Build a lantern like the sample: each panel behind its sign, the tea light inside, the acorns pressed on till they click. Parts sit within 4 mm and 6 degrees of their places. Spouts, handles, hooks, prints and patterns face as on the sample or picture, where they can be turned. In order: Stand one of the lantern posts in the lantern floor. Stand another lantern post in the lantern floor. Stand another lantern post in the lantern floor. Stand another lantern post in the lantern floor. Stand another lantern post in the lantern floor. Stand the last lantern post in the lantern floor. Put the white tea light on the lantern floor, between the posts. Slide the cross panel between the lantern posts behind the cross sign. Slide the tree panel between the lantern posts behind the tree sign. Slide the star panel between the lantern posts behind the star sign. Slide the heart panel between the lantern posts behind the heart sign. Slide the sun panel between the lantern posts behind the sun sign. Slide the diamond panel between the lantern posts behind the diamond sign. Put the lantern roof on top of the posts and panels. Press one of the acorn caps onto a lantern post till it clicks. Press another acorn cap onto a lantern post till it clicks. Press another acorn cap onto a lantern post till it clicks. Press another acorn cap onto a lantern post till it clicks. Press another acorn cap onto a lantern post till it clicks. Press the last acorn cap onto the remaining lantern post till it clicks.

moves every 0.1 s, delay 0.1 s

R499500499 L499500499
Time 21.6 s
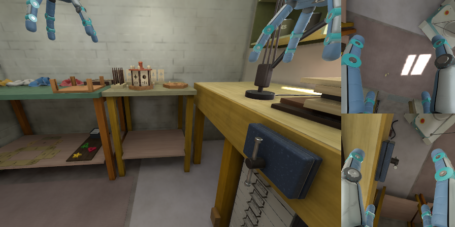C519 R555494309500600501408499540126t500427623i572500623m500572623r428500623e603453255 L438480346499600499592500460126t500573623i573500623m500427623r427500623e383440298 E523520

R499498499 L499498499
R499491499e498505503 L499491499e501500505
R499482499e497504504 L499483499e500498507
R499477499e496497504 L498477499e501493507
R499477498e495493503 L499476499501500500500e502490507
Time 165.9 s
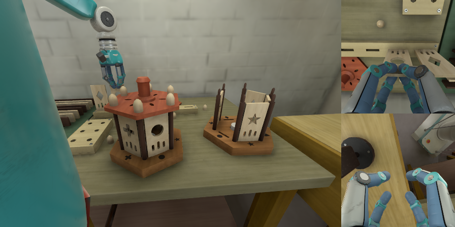C524 R607503220500600500443500582039t500474623i526500623m500526623r474500623e607458145 L446529383501600501434501425008t500510624i511500623m500489624r489500624e398445328 E552524

L498500500t500477483i469500474m500532473r532500473
L498493499i469500475m500531474r531500475
L498483499500501500500
L502471496500504500500
L508462493500507500500
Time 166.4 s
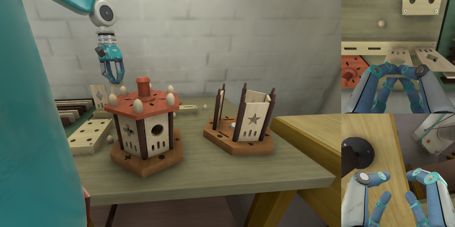C525 R607503220500600500443500582039t500474623i526500623m500526623r474500623e607458145 L447523383500600500433501426005t500509622i510500622m500491623r490500623e397445327 E552524

L520464487500510500500
L531470482500512500500
L538477479500513500500
L541482478500514500500
L542485477500514500500
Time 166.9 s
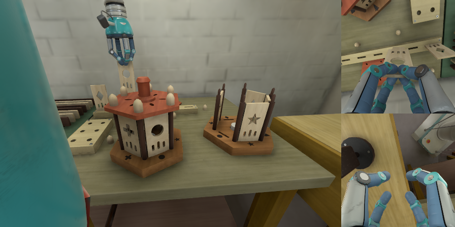C524 R607503220500600500443500582039t500474623i526500623m500526623r474500623e607458145 L463506374500600501419501442005t500509622i510500622m500491623r490500623e398444327 E552524

L542487477500513500500e538516535
L542488477500513500500
L544487477501514499500
L543488476500514499500
L543487476500513499500
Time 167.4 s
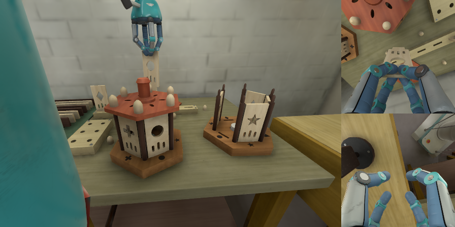C524 R607503220500600500443500582039t500474623i526500623m500526623r474500623e607459145 L488499362500600501406501465005t500509622i510500622m500491623r490500623e410448338 E552524

L543487477500513500500
L543487477500513500500
L543487476499513499500
L543487476499514499500e565502511
L543487476500514499500e567500506
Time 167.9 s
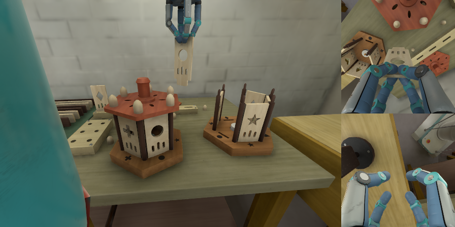C525 R607503220500600500443500582039t500474623i526500623m500526623r474500623e607458144 L512491348501600500401501489005t500509622i510500622m500491623r490500623e433451347 E552524

L544488476501513499500
L544494476500513499500
L543500476500514500500
L537515479500514500500
L528531484500512499500
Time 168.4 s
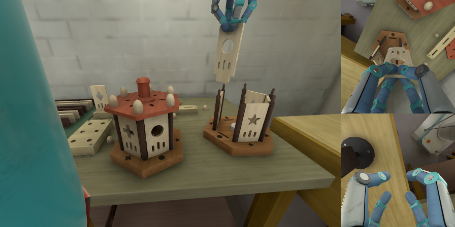C525 R607503220500600500443500582039t500474623i526500623m500526623r474500623e607458144 L537488335501600501401500516005t500509622i510500622m500491623r490500623e460450347 E552524

L515543492500507499500
L504550498
L499552500
L498548500e511526500
L498537499e513519498
